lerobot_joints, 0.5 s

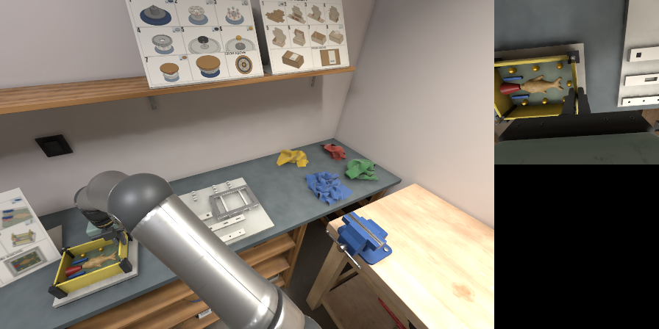R joints -36 48 -2 76 2 57 34, 553 362 964, -1 0 -100, -1 -100 0, 5. Torso joints 578. Base. Camera 12 114 1604, 73 -33 -60, -41 -91 0
{"j1.pos": -36.3, "j2.pos": 47.9, "j3.pos": -1.9, "j4.pos": 75.6, "j5.pos": 1.9, "j6.pos": 56.8, "j7.pos": 34.3, "grip.pos": 4, "t1.pos": 577.7, "forward.pos": 0.0, "left.pos": 0.0, "turn_left.pos": 0.0}

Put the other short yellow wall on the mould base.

{"j1.pos": -36.2, "j2.pos": 50.6, "j3.pos": -1.8, "j4.pos": 76.2, "j5.pos": 2.0, "j6.pos": 53.4, "j7.pos": 34.2, "grip.pos": 0, "t1.pos": 577.8, "forward.pos": 0.0, "left.pos": 0.1, "turn_left.pos": 0.0}
